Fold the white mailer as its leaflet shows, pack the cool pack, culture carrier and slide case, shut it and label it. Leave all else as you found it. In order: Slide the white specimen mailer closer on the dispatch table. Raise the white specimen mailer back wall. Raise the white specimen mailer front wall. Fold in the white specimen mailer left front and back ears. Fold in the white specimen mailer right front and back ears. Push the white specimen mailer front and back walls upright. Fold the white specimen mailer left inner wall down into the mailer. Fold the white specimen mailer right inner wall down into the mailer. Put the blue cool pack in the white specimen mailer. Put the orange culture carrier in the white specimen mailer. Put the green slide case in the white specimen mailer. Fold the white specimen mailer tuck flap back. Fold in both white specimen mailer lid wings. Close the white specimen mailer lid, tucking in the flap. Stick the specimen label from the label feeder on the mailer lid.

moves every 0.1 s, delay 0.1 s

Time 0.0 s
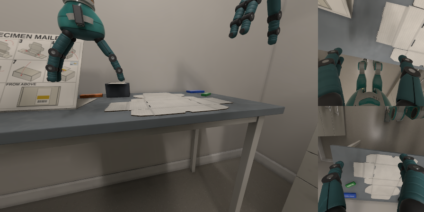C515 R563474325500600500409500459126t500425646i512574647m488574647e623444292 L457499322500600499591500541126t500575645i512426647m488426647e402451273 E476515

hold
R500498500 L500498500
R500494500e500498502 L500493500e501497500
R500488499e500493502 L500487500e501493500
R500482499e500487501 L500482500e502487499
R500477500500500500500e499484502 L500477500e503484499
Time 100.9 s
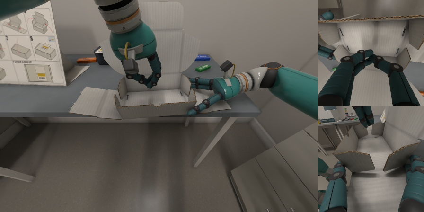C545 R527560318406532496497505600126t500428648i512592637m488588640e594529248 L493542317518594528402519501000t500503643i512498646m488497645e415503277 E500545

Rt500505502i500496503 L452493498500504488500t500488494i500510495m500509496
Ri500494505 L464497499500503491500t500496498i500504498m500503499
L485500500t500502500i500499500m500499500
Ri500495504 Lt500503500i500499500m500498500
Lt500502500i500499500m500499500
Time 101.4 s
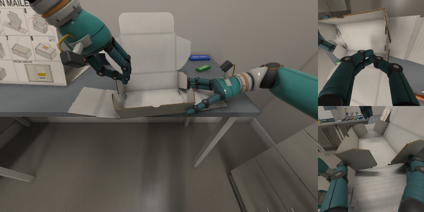C545 R527560318406533496497505600126t500433650i512588639m488588640e595529248 L477539316532590528405532506000t500503643i512497646m488496645e394501265 E500545

R500501499i500498501
Ri500499501
R500500500 L500500500
L499500500
Ri500500499 L491500500500501497500
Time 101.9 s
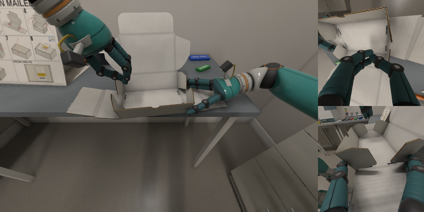C545 R527560318406532496497505600126t500434650i512587641m488588640e594529248 L477539316532591527405532505000t500504643i512497646m488496645e394501265 E500545

R499501499 L480502499500501494500
Ri500501499 L471513498500502491500
Ri500501500 L469524499500503490500
L479526500500502493500
L493523500
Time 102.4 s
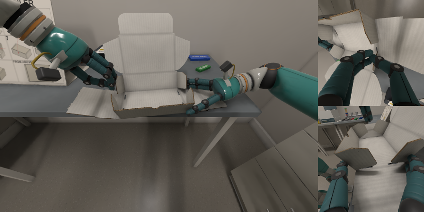C545 R527560318406533496497505600126t500434650i512588640m488588640e595529248 L465545316545586526411544508000t500504643i512497646m488496645e384501253 E500545

L501522500
L502521500t500501500
L506513500
L511505500
L514503501500500500500m500500501
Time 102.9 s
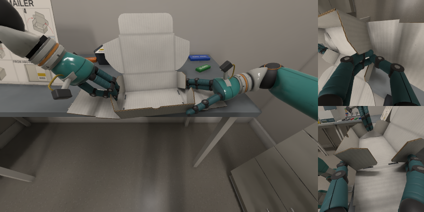C545 R527560318406533496497505600126t500434650i512588640m488588640e595529248 L466554316546585526411545509000t500505643i512498645m488496645e385506249 E500545

Ri500499500 L515504500i500498501
Rt500502501 L514505499m500501500
L513505498
Rt500502501i500501500 L508504499
L503501500
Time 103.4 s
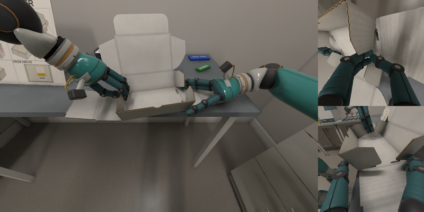C545 R527560318406532496497505600126t500435651i512586640m488588640e594529248 L473555316546585526411545509000t500505643i512497646m488494646e389508252 E500545

L500495500500500501500
L499490499500500502500
L499487500500499502500
L500485500500499503500
L503470500500498508500
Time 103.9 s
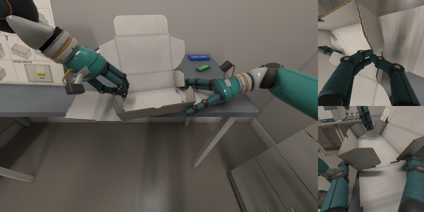C545 R527560318406532496497505600126t500436651i512588640m488588640e594529248 L473551316543586527410543508000t500505643i512497646m488495646e389507254 E500545

L505456500499496513500
L505466500500497510500
L502488499500499504500
hold
R499500500
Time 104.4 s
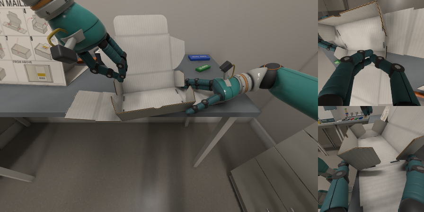C545 R527560318406532496497505600126t500436651i512588640m488588640e594529248 L474537316530591528405530505000t500505643i512497646m488495646e393500264 E500545

Li500501500
Li500501500
L501500500i500501500
R500500499 Li500499500
Li500499500
Lt500499501i500499500
Li500501500
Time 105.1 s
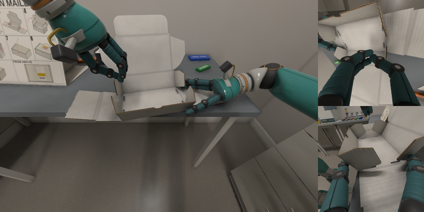C545 R527560318406532496497505600126t500436651i512588640m488588640e594529248 L474537316530591528405530505000t500505644i512497646m488495646e393500265 E500545

Lt500499500i500501500
R501499500t500481490i500496501m500495501 L504501502499498502500t500502500i500498500m500499500
R503498501t500472483i500504495m500504495 L512501507498493507500t500516502i500484502m500486502
R505498501t500467477i500515489m500515489 L518501511497490511500t500527503i500472502m500472502
R505498501t500476481i500517488m500517488 L520501512497490512500t500533501i500469501m500468500
R503499501 L520501512497489511500t500525499i500474499m500476499
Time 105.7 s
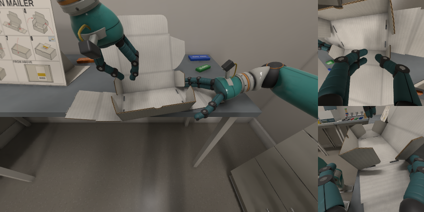C545 R528559318406533496497505600126t500407633i512595634m488595634e595529248 L479537319517595527402519494028t500524647i512479648m488478648e402499272 E500545

R501499500 L519501512497489511500
Rm500503498 L516509509498491509500t500505499i500493498
L508526505t500501500i500498499
R499501503500498500500 L502540501500499501500m500499500
R497501509501495500500 L499545500
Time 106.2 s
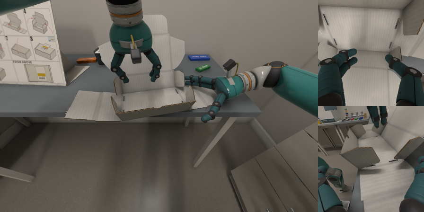C545 R529559318406532496497505600126t500399626i512602629m488602629e595528248 L486543324499597524402504479066t500542645i512459646m488460647e419499281 E500545

R496501514502493500500 L500537500
R497502515501492500500 L500523500
R497501514501492500500 L500512500
R496501514501492500500 L500509500
R497501512501494499500 L500509500
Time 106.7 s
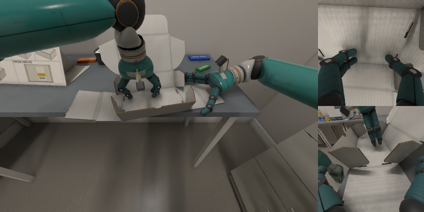C545 R527560325407532483483503599126t500399626i512602629m488602628e589522262 L486560324499597524402504479066t500542645i512459646m488459647e420506277 E500545

L500510500
R498501501 L499512499
R494501500500500500500 L499512499i500498501
R491501500 Lt500498501
R491501499
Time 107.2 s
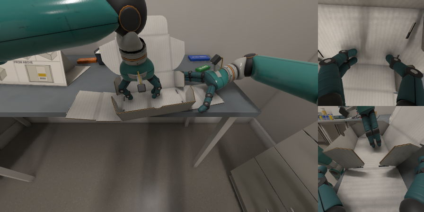C545 R526560327408533480479503598126t500399626i512602629m488602628e584518269 L487561325498597525402504479067t500544645i512460646m488459647e421506277 E500545

R491500499
R490500500 Lt500497501i500497502
R492500500
hold
Li500496502
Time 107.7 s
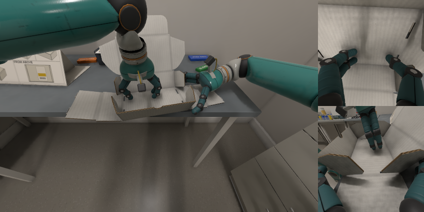C545 R521560326408533480479503598126t500399626i512603628m488602628e583520267 L487560324498597525402504479066t500543645i512460646m488459647e421506278 E500545

Lt500496501
hold
Li500495502
Lt500496501
R499499503
Lt500496501i500495501
hold
Li500495501
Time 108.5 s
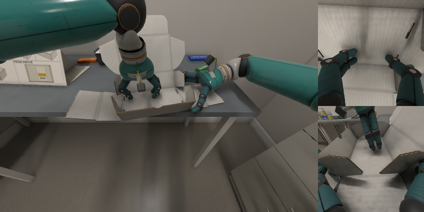C545 R520560326408533480480503598126t500399626i512603628m488602628e582520268 L487560324498597525402504479066t500542646i512460647m488459647e421506277 E500545

Ri500499501 Li500495501
Rt500503503m500496503
Rt500511510m500487508 Li500494501
R499500501t500512510i500499500m500487508 Lt500496500
R498500501t500512510m500488508
R498500501t500501500m500490507
R498501500t500503501i500499501m500497501
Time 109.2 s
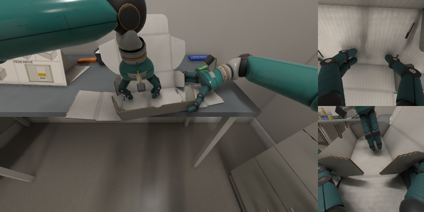C545 R520560326408533480480502598126t500408635i512600630m488590637e582520268 L486560324498597525402504479066t500542646i512459647m488459647e421506278 E500545

Rt500507503i500496503m500495501 Li500494501
R499501499t500513507i500492506m500492503
R500500499i500491507m500492504
Rm500492504 Li500494501
R500501500t500506503i500495503m500491504
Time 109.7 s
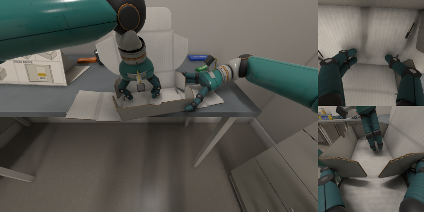C545 R520560326408533480480502598126t500417639i512595634m488582640e583521267 L486560324498597525402504479066t500542646i512459647m488459647e421506277 E500545

Rm500490505
R499501500
Rt500506504i500493504m500488506
Ri500493503m500488505
Rt500507504i500493503m500487506 Li500493501
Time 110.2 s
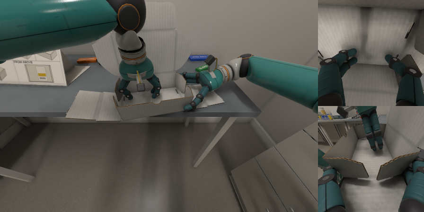C545 R520560325408533480480502598126t500421641i512589638m488579642e583521266 L486560324498597525402504479066t500542646i512459646m488459647e421506277 E500545

Rt500507503i500493502m500486505
R498502500t500510505i500492504m500483507
Rt500505503i500497502m500489505
Rt500502501i500501500m500491504
Rt500501500i500504498m500493503
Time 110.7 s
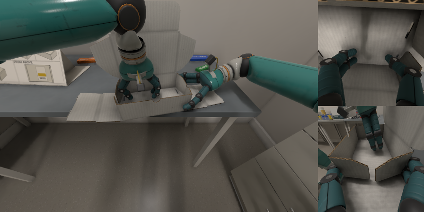C545 R521559326408533480480502598126t500424644i512579642m488576645e583521266 L486560324498597525402504479066t500542646i512459646m488459647e421506277 E500545

Rt500501500i500502499m500496502
Rt500501501i500499501m500499501
Rt500499500i500499500m500501499
Rt500498499i500501499m500501499
Rt500498498i500503497m500502498
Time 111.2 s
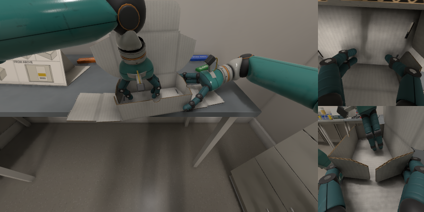C545 R520560325408533480480502598126t500422643i512581642m488579644e583521266 L486560324498597525402504479066t500542645i512459646m488459647e421506277 E500545

R499501501i500503498
Li500493501
hold
hold
Rt500500501
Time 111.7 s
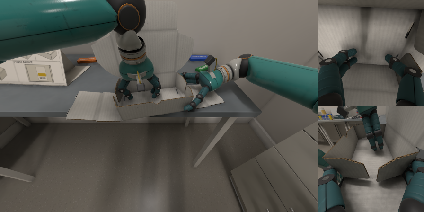C545 R520560325408533480479502598126t500419641i512584639m488582641e583521266 L486560324498597525402504479066t500542645i512459646m488459647e421506277 E500545

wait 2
Rt500502501i500499500
hold
Rt500503501 Lt500497500
hold
Ri500499501
R501501501t500501501i500504499 Lt500497501
Rt500502501i500503499m500498501
Ri500501500
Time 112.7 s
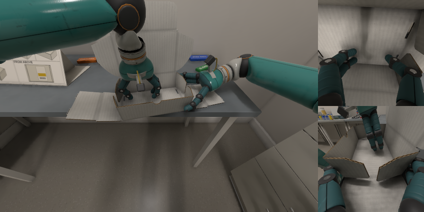C545 R520560325408533480479502598126t500419641i512586638m488582641e583521266 L486560324499597525402504479066t500542645i512459646m488459647e421506277 E500545

R501501502t500503502m500497502
hold
hold
Rt500503502i500498501m500496502
Rt500504502
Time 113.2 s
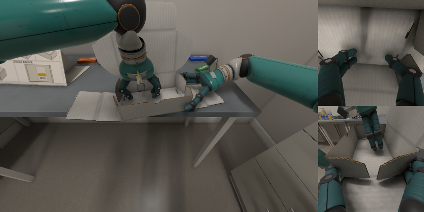C545 R521560325408533480479502598126t500420642i512586638m488581642e583521266 L486560324498597525402504479066t500542646i512459646m488459647e421506277 E500545

Rt500505502i500497502m500495502
R500501501t500506502i500497502m500494503
Ri500496502m500493503
Rt500505502i500496502m500493503
Rt500505502i500496502m500492503
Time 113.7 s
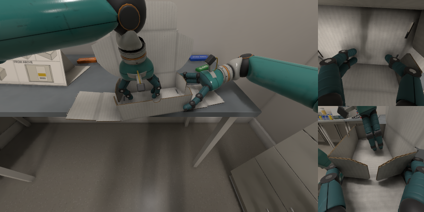C545 R521560325408533480479502598126t500424644i512583640m488580643e583521266 L486560324498597525402504479066t500542646i512459646m488459647e421506277 E500545

Lt500498501
Rt500506503i500496502m500491504 Li500492502
Rt500507503m500491504 Lt500498500
Rm500491504
Rt500505502i500500501m500494503 Li500492501
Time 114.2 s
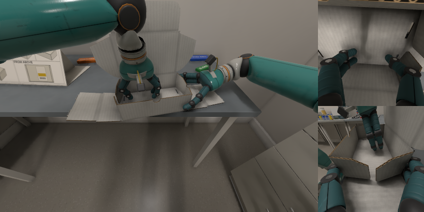C545 R521559325408533480479502598126t500425644i512580642m488578644e583521266 L486560324498597525402504479066t500542646i512460647m488459647e421506278 E500545

Rt500502501i500502499m500495502
Rt500500501i500503499m500496502
Rt500498499i500503498m500497501 L500511500t500493500i500503501m500506500
Rm500498501 L500506500t500487500i500511500m500512500
Rt500499500i500502499 L500501500i500512500m500512500
Rm500499501 L500495499t500488500i500512500m500505500
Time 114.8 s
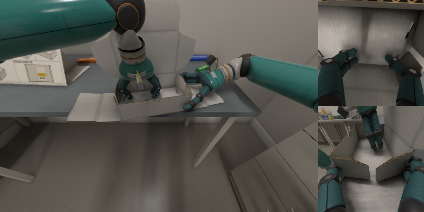C545 R521560325408533480479502598126t500422643i512583640m488579644e583521266 L487560324499597524402504479061t500540645i512460647m488464647e421506277 E500545

Ri500502500 L498484498t500495500i500506500m500505500
Ri500501500m500499501 L498464495501500499500t500499500i500502500m500502500
Rt500501500 L494452489501500496500t500487496i500510497m500512497
L481457484501501492500t500498499i500502499m500502499
L466469481501501488500t500501501i500501500
